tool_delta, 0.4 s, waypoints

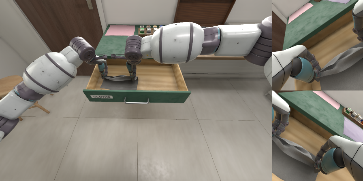R -28 474 497, -1 99 -17, 2 17 99, 0, tips 23 60 151, 29 77 153, 5 68 154. L -225 489 516, 0 99 -17, -2 -17 -99, 0, tips 23 -62 150, 31 -79 153, 6 -75 153. Base. Camera 1224, 0 79 62, 100 0 0

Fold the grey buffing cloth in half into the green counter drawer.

R499488523509499500500t504528484i500482494m501489495 L499509514491500500500t503473485i499519494m500508497 B501500500
